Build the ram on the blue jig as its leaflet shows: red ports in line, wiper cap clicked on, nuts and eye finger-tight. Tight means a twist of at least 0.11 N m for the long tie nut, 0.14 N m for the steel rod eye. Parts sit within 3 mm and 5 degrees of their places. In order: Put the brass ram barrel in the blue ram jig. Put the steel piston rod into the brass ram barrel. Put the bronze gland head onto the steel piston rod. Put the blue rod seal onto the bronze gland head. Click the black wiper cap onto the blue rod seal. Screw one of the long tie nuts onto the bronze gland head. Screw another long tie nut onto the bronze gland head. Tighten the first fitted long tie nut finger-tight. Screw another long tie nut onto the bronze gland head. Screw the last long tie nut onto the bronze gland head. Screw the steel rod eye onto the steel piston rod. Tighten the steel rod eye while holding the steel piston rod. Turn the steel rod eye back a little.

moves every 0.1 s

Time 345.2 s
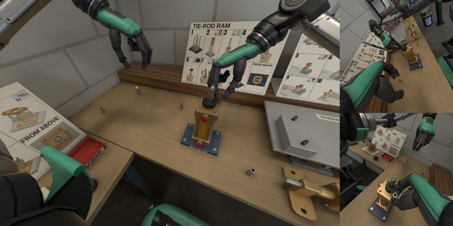C544 R536551318491594467403499525009t515534625i524558626m506558627r490540566l478539560e594536259 L472532339500600500400500507040t515480625i523426625m506425626r490459566l478461560e394520292 E524536

R502500498500524499500t502521492i498490496m499491495r500500497l501500497
R503499497501541500500t504531487i497487495m499487493
R503499497501552500500t504529488i497487495m499486493r500500497l501500497e540500458
R503499497501556501500r500500497
R502499497500556501500r500500497l501500498
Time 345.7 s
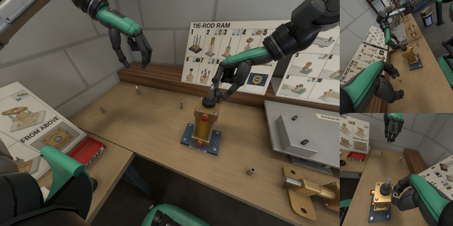C544 R536551318473594480442500581006t514536624i523557625m506559626r490540562l479539556e610535244 L472532339500600500400500507040t515480625i523426625m506425626r490459566l478461560e394520292 E524536

R501499497500555501500i498486494m499485492r500500497l500500498
R500499496500554500500
R499499496500554500500m500485492r500501497l500500498
R498499497500556501500
R498499498500555501500t504526488l500501498
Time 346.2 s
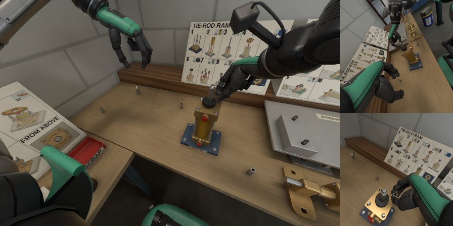C544 R536551317468594511533500594005t513538624i525556625m505559626r490540558l479540553e612527240 L472532339500600500400500507040t515480625i523426625m506425626r490459566l478461560e394520292 E524536

R498499498500546500500
R499498499500533500500t504518493i497491497m500488495r500501499
R500498500500518500500t502505499i499498500m500496499r500501500l500499501
R501499500500505500500t501499500i500501500m499500500r500500501
R502499500499487500500t502499500i500502500m500501500
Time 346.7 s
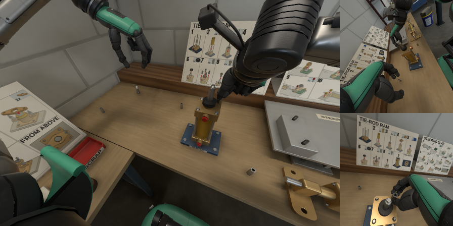C544 R536551318478594526574499567007t511536624i524557626m505560626r490541558l478539553e604523250 L472532339500600500400500507040t515480625i523426625m506425626r490459566l478461560e394520292 E524536

R502500501499470500500t502499499i500502499m500502499r500499500
R502500502499454500500t501499500i500502500m500503500e528515467
R503500502500445500500t500497500i500504500m500504500
R503499503500443500500i500503500m500502500
R501499503500444501500t500498500r500500501
